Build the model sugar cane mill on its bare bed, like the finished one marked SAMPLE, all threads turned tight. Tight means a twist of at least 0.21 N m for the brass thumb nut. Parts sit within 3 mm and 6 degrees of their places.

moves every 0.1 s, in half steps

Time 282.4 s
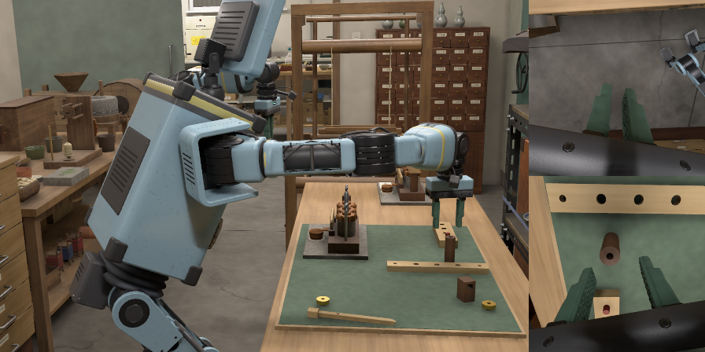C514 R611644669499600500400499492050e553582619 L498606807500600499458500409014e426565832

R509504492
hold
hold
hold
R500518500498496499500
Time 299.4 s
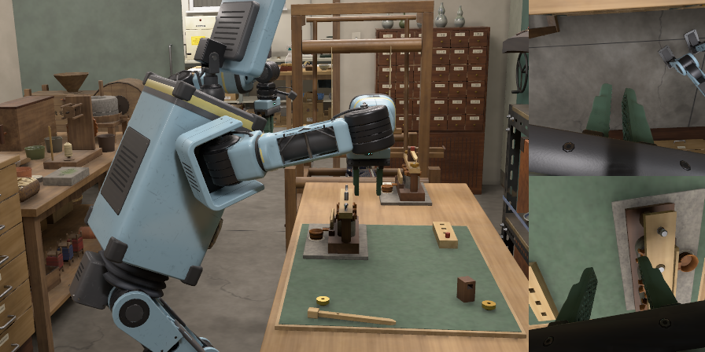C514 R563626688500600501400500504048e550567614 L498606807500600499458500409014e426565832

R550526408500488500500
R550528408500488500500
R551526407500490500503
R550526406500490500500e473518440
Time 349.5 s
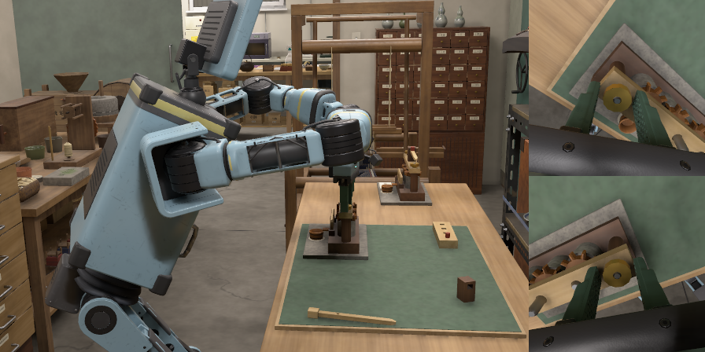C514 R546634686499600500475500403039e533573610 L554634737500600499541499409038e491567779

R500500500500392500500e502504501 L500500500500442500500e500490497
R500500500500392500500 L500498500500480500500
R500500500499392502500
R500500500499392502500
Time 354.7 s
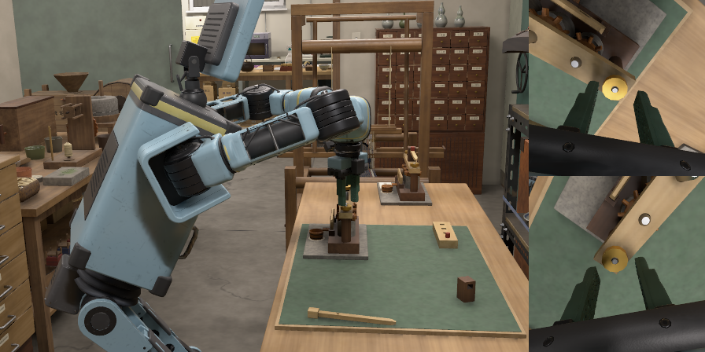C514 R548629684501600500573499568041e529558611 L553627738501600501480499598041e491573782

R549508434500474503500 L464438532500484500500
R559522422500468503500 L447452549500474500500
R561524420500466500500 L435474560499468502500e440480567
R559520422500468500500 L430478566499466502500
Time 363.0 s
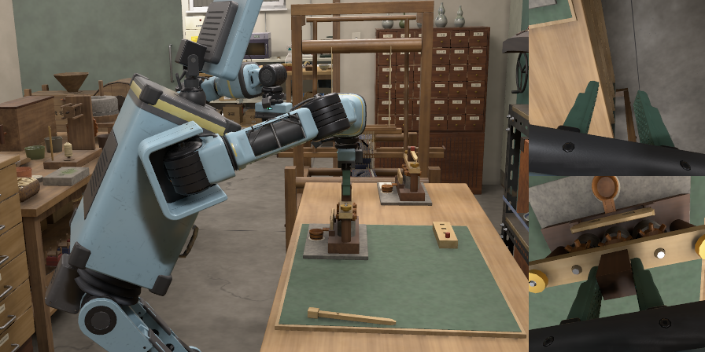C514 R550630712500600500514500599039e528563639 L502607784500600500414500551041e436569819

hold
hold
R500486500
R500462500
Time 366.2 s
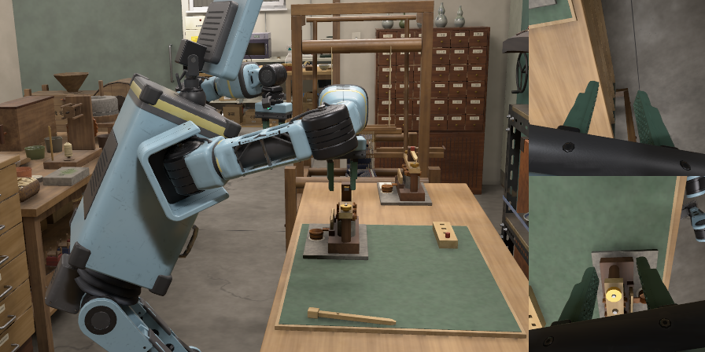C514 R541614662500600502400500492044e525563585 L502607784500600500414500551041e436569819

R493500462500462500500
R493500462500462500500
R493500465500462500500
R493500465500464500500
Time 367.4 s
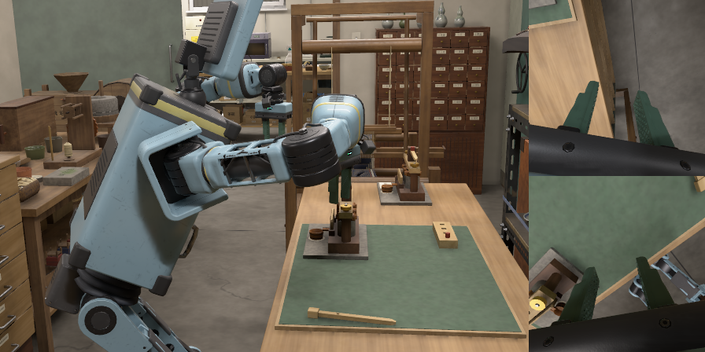C514 R536614637499600502442501418044e513570563 L502607784500600500414500551041e436569819

R493500462499462502500
R492500464500462500500
R492500464500462500500
R493500462500462500500e474504475
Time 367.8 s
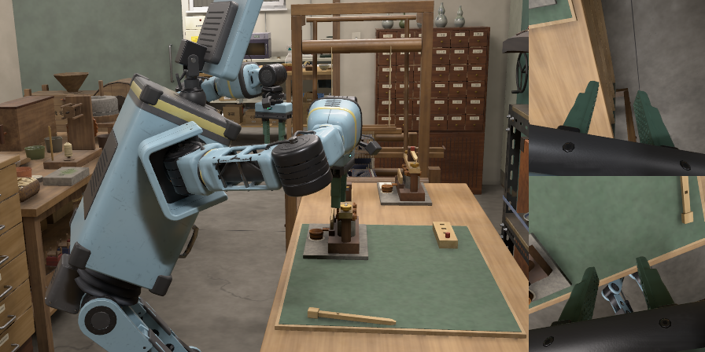C514 R535614628498600501468500405044e508573557 L502607784500600500414500551041e436569819

R493500465502464501500
R493500468502468501500
R495502475499474502500
R499500486498484499500
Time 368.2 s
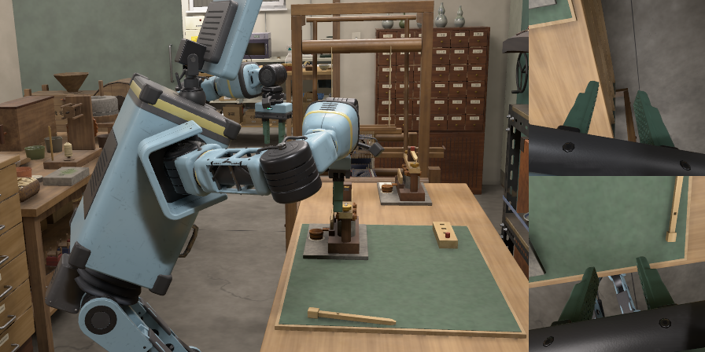C514 R533614621497600501492501400044e503574552 L502607784500600500414500551041e436569819

R500500494500492500500
R498500496
R500500494500498500500
R500500494500496500500
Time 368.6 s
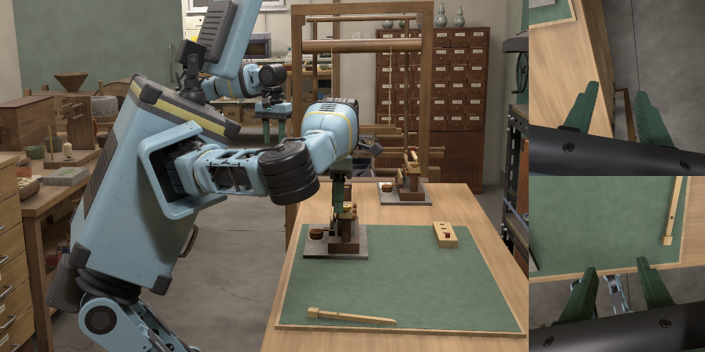C514 R533614620497600501496501400044e502575551 L502607784500600500414500551041e436569819

R500500497500496500500
hold
hold
B500500495
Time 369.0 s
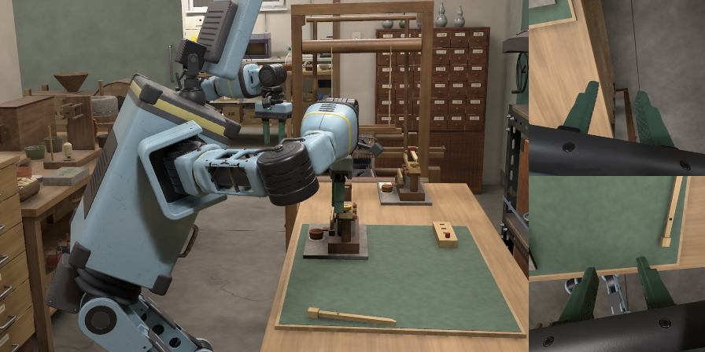C514 R533614620497600501498501400044e502575551 L502607784500600500414500551041e436569819

B501500482
B501500464
B501501449
B501501442
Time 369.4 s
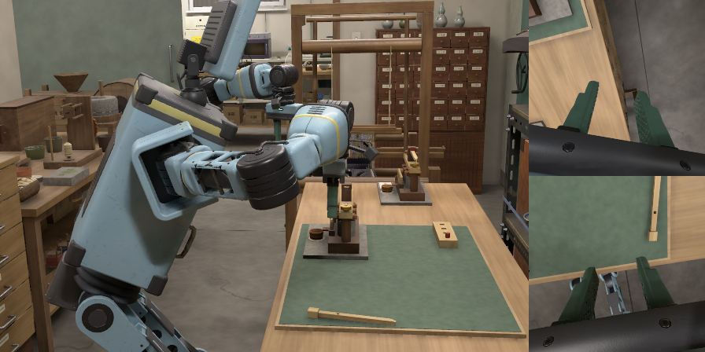C514 R528614609497600501488501401044e490575544 L513607775500600500419500559041e451569817

B501500442
B501500448
B501500463
B500500481
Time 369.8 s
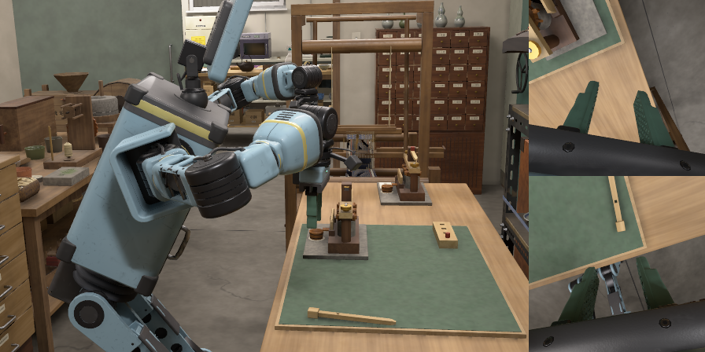C514 R517614593498600502473501404044e469575535 L528607760500600500429500571041e473569811

hold
hold
hold
hold
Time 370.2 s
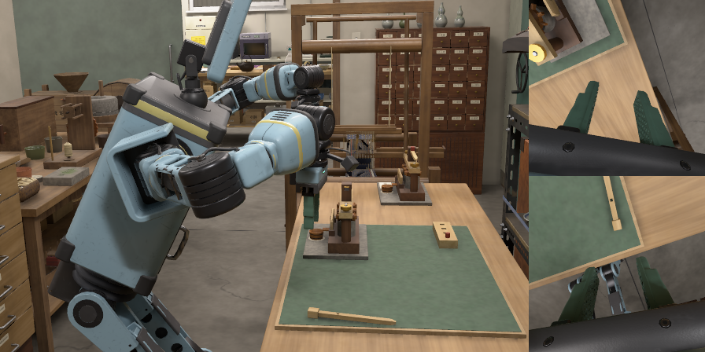C514 R516614593498600501472501404044e468575535 L528607759500600500430500571041e474569810

hold
hold
R500522500
R500550500
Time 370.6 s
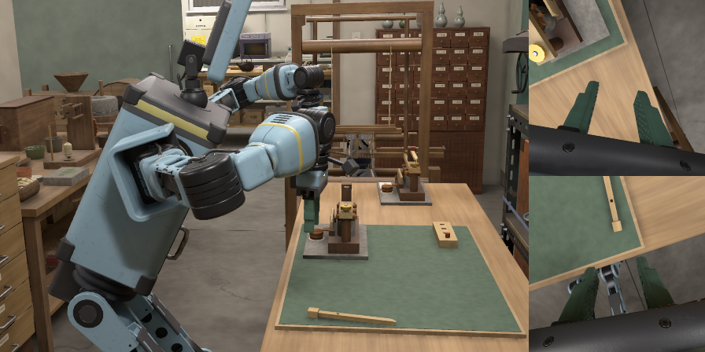C514 R516617593498600501472501404044e468576534 L528607759500600500430500571041e474569810

R501578498
R501596498
R498604499
R498604499498500499500e500526500
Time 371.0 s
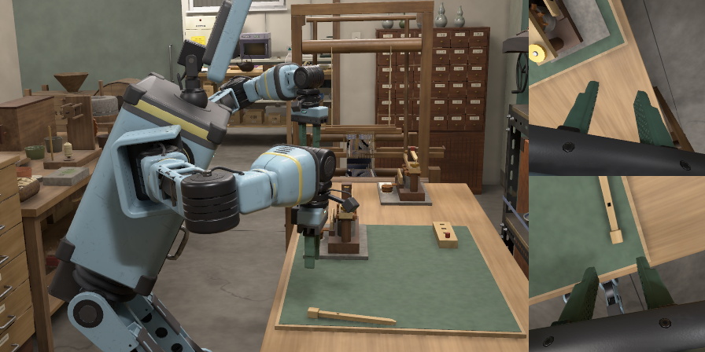C514 R516638592497600501472500404044e467582533 L528607759500600500430500571041e474569810

R501600498e501520498
R501592498
R500566500
R500536500
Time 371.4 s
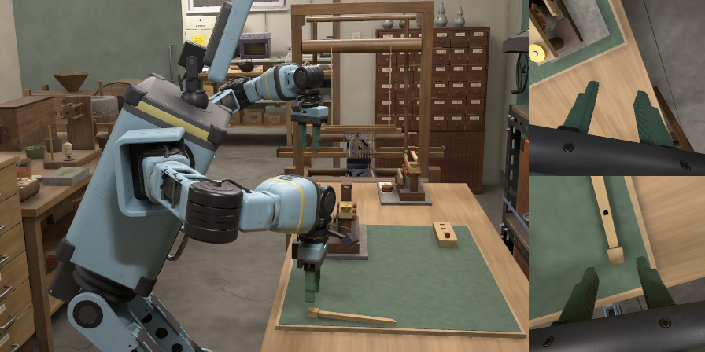C514 R516655592498600501472500404044e468587534 L528607759500600500430500571041e474570810

R500516500
hold
hold
hold
R501524498500502497500
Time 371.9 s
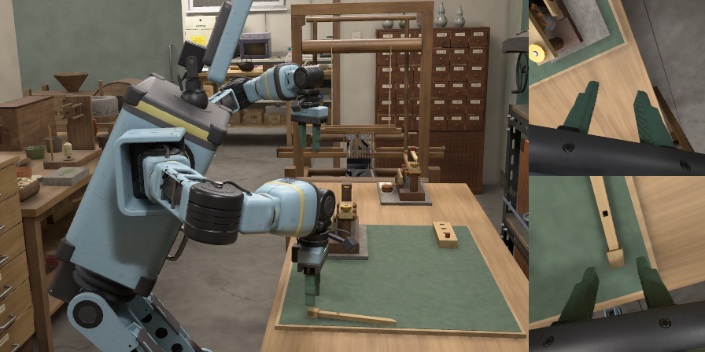C514 R516657592498600501472500404044e468588534 L528607759500600500430500571041e474570810

R503546500500502494500
R502546501
R500532500
R500518500
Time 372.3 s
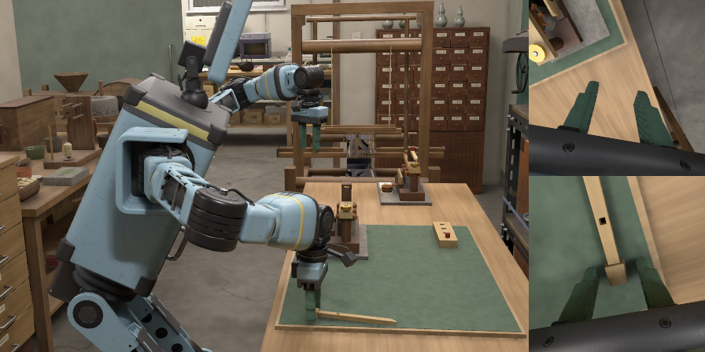C514 R516666592500600501471501404044e469591534 L528607759500600500430500571041e474570810

R500506500
hold
R500498500498500499460
R500500500500500500460
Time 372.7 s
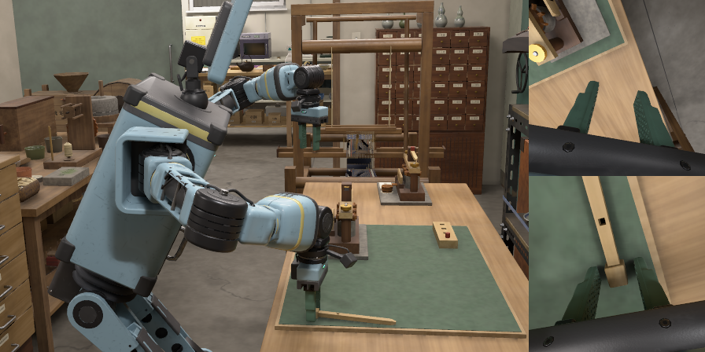C514 R516666592501600500471500404032e469591534 L528607759500600500430500571041e474570810

R500500500500500500461
hold
hold
hold
R502496501
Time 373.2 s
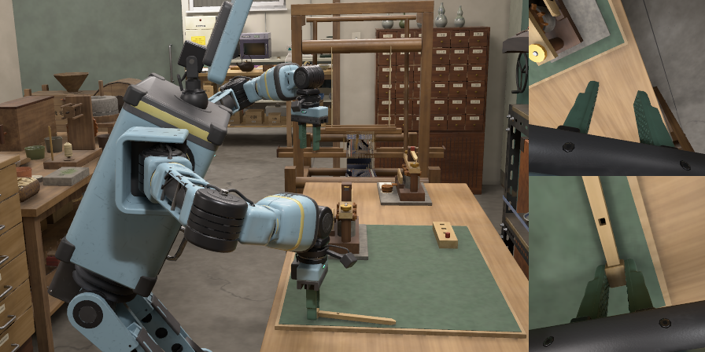C514 R516666592501600500471500404019e469591534 L528607759500600500430500571041e474570810

R503478505500504500500
R508460512500510500500
R519460524500520500500
R530468536500532500500
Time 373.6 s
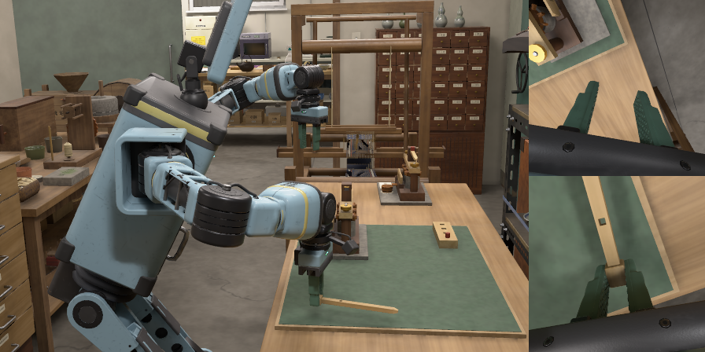C514 R519659596501600500460501408019e471589535 L528607759500600500430500571041e474570810

R533470541499538502500
R534472543500538500500e550486530
R534472543498536499500
R533472541498536499500
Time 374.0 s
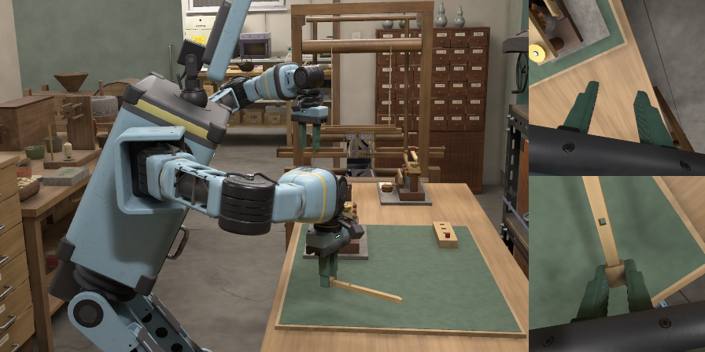C514 R527652606501600499436500423019e483587542 L528607759500600500430500571041e474569810

R532474543500538500500
R534472543501538498500
R533472541498538499500
R533472541498538499500
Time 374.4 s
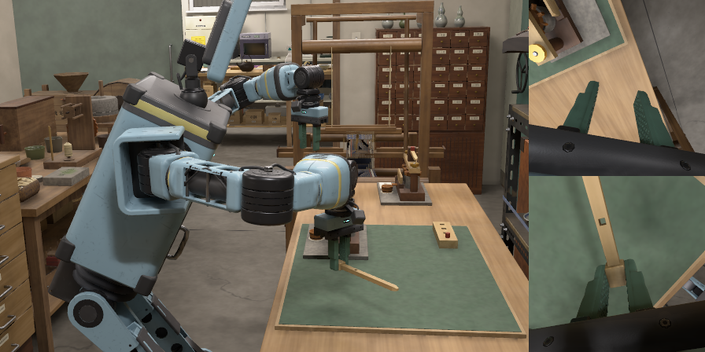C514 R534646615501600499416500445019e492585549 L528607759500600500430500571041e474569810

R533472544500538500500
R533474541500536500500
R534472543498536499500e536480541
R533472541498538499500
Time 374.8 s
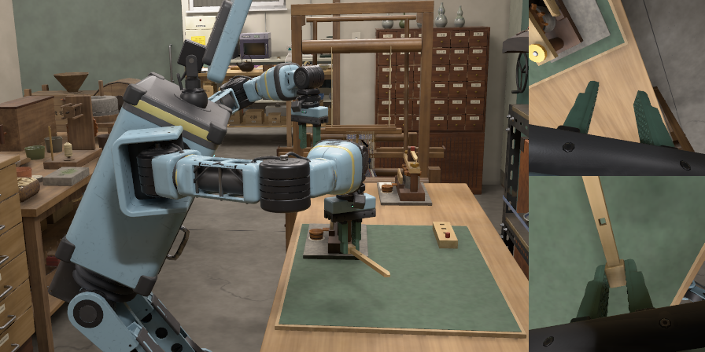C514 R542640625500600498404500471019e501582558 L528607759500600500430500571041e474569810

R532472543500538500500
R533472544501538498500
R534472543500536497500
R533472541498536499500
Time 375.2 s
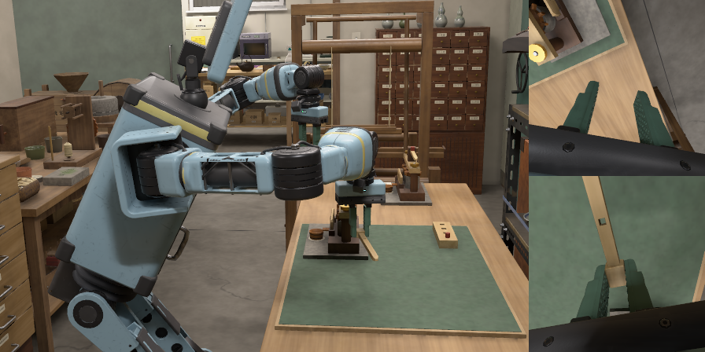C514 R549634634500600498400500499019e507579568 L528607759500600500430500571041e474569810

R533472541500538500500
R533472544500538500500
R533472544500538500500
R533472541498538499500
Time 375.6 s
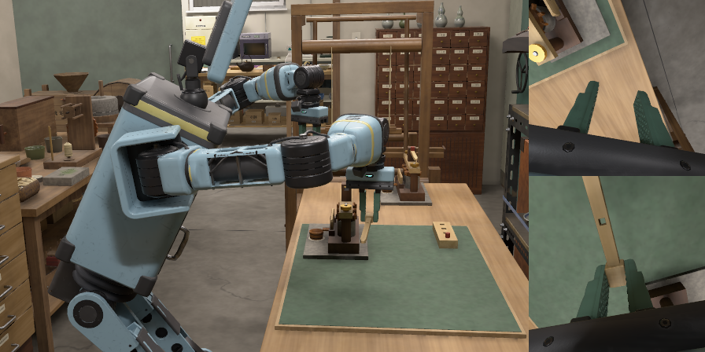C514 R556628644499600498404499529019e513576579 L528607759500600500430500571041e474569810

R533472541498536499500
R532472543501536498500
R533472544501538498500
R533472541500538500500
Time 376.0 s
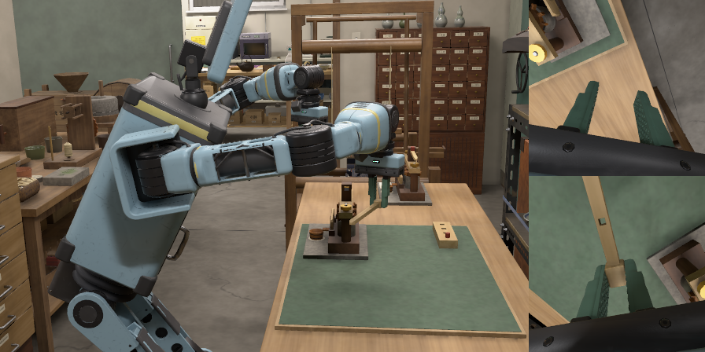C514 R563622653498600499416499555019e516573592 L528607759500600500430500571041e474569810

R530474539500534500500
R527478536498530499500
R519484524498520499500
R509492511500510500500
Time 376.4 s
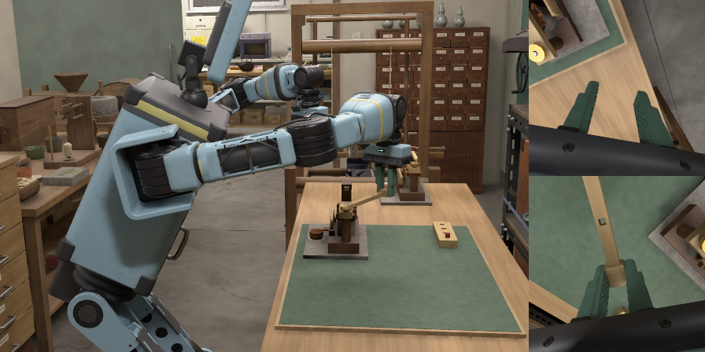C514 R568618660498600498428500570019e518570603 L528607759500600500430500571041e474569810

R505496504501506498500
R503498505
R502498504500502500500
hold
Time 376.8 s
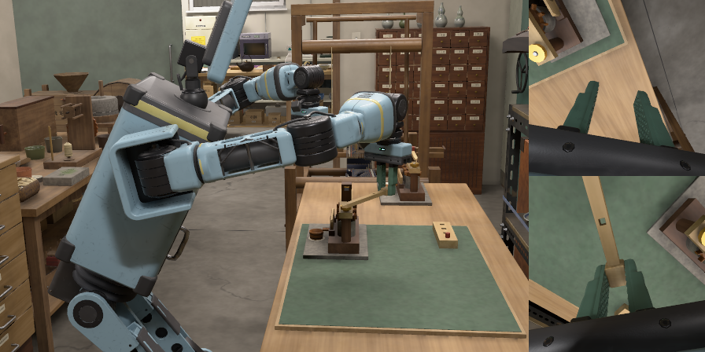C514 R569617661498600499430500572019e518570605 L528607759500600500430500571041e474569810

hold
hold
B500500503
B502501512
B504502525
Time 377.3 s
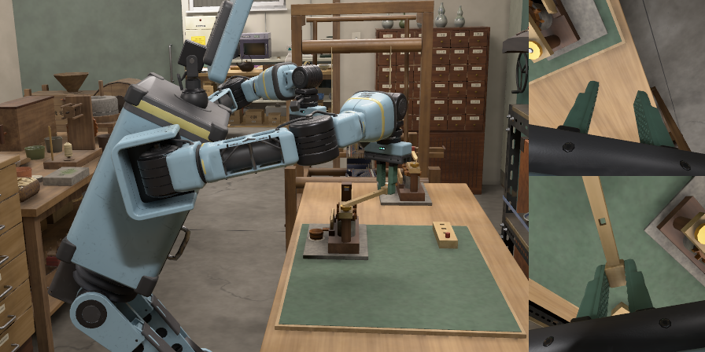C514 R569617664498600499428499570019e519570606 L527607762500600500428500569041e472569811

B505503537
B506504548
B508504558
R500500500 B509505566
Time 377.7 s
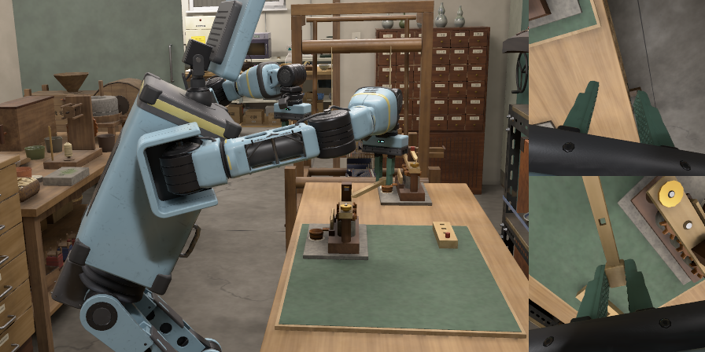C514 R572617690498600499418499558019e530570622 L514607779500600500418500557041e455569819

B510506570
B510506573
B510506574
B509505573
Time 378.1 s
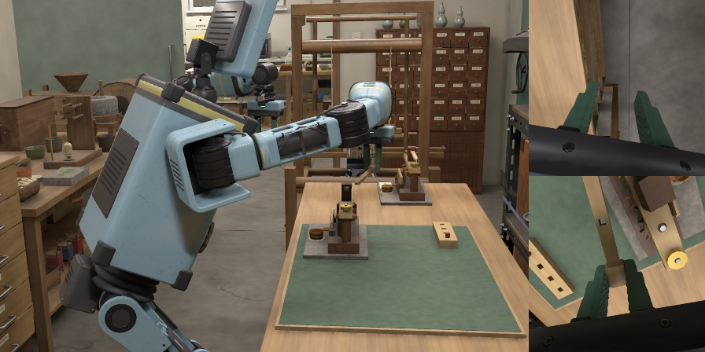C514 R569618726499600498408499538019e543570651 L493607801500600500407500537041e426569825

B509505569
B508505563
B508505555
B506503545
